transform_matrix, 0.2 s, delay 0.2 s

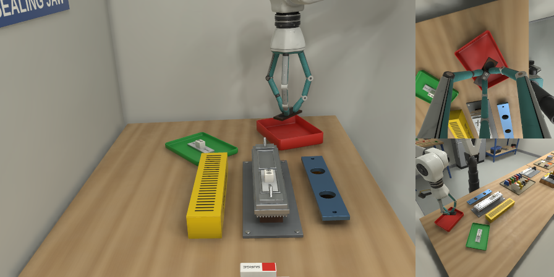R 457 -502 80, 0 0 -100, -77 64 0, 18, tips 0 -11 199, 16 9 200, -15 9 200. Base. Camera 508 583 429, 13 -92 -36, -99 -12 -7
matrix: -0.641 -0.767 0.003 0.457 -0.767 0.641 0.001 -0.502 -0.003 -0.001 -1.000 0.080; gripper: 0.018; thumb: 0.000 -0.011 0.199; index: 0.016 0.009 0.200; middle: -0.015 0.009 0.200
base: 0.000 0.000 0.000

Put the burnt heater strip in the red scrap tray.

matrix: -0.675 -0.738 0.000 0.454 -0.738 0.675 0.000 -0.515 0.000 0.000 -1.000 0.067; gripper: 0.004; thumb: 0.000 -0.008 0.198; index: 0.006 0.007 0.197; middle: -0.006 0.007 0.197
